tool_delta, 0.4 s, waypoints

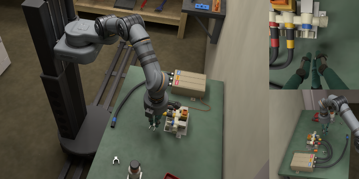R 110 982 712, 5 99 9, 54 5 -84, 14. Camera 1035, 1 73 68, 100 -2 0

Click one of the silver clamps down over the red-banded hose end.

R507498487493511563493
